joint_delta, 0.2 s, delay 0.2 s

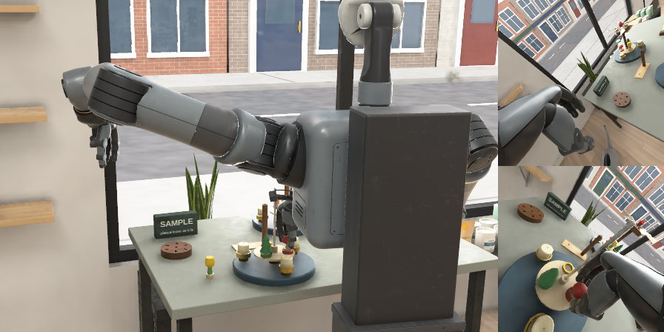R joints 43 24 -75 121 10 -100 85, 420 75 88, 0 -1 -100, 100 8 0, 33, tips 16 21 123, 26 70 125, 6 70 125, -14 43 57. L joints 72 127 -74 109 125 -52 -21, 459 529 312, 0 0 -100, -96 27 -1, 48, tips 17 -15 124, 26 -79 125, 6 -79 125, -13 -40 67. Torso joints 676. Base. Camera -1096 447 670, 96 -17 -24, -17 -98 1

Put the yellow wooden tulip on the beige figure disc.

R504497510508507487495508t501497500i500506500m500506500r500498509 L500500500500500500500501t500500500i500500500m500500500r500500500 B500500500
